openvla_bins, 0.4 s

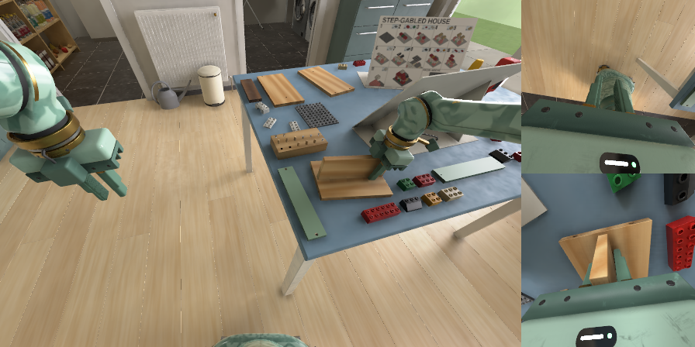R 336 -3 596, -10 64 77, 7 77 -63, 22. L -280 33 367, 0 64 77, 97 -20 16, 22. Base. Head 0 50. Camera 484, 0 -64 -77

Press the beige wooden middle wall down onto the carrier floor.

127 120 121 130 131 127 50 128 128 128 128 128 128 51 128 128 128 128 128
